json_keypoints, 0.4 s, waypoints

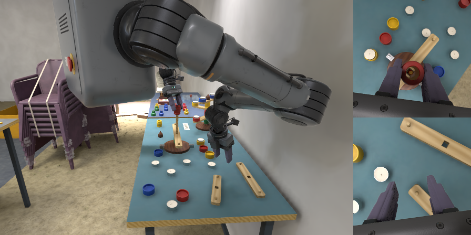R 430 -74 903, 34 5 -94, 13 -99 0, 50. L 425 262 1035, -1 -52 -85, -100 1 0, 35. Base. Camera -167 -584 1336, 54 78 -33, 82 -57 1
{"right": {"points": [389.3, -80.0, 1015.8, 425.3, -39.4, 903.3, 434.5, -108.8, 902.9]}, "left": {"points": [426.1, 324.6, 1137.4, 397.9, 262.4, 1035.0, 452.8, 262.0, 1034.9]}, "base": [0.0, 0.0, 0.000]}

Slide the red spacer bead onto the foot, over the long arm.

{"right": {"points": [389.2, -80.0, 1015.9, 425.3, -39.3, 903.3, 434.4, -108.7, 902.9]}, "left": {"points": [426.0, 324.9, 1076.3, 405.4, 262.6, 973.8, 445.4, 262.3, 973.7]}}
